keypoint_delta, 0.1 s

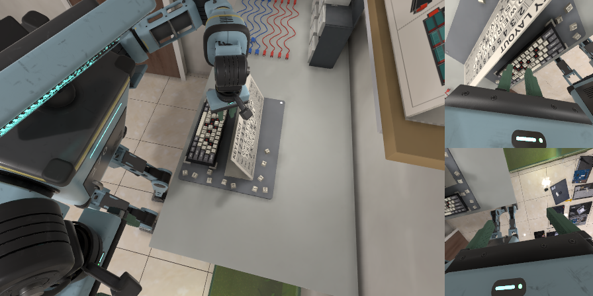R -188 435 17, 0 100 0, -24 0 -97, 110. L 3 585 433, -4 99 12, -94 0 -33, 26. Base. Camera 770, -1 88 47, 100 1 0

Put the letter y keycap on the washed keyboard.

R500500500500501500500501500 L543496484509501519514500488 B500500500
